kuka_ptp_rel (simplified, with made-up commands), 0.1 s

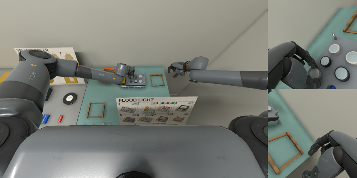R joints 60 86 -98 111 40 -18 51, 553 -303 127, 1 -1 -100, 91 41 0, 22, tips 17 20 123, 26 73 125, 6 44 75, -13 40 66. L joints 70 42 -106 97 22 -42 92, 573 24 68, 1 1 -100, -94 33 0, 11, tips 17 -27 123, 25 -64 125, 6 -45 64, -14 -43 56. Torso joints 752. Base. Head 0 62. Camera 115 0 688, 47 0 -88, 0 -100 0

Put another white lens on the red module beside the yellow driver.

R: GRIP(22.3)
L: PTP_REL {A1 -0.08, A2 -0.15, A3 0.01, A4 -0.18, A5 -0.03, A6 0.03, A7 0.01}
L: GRIP(0.0)
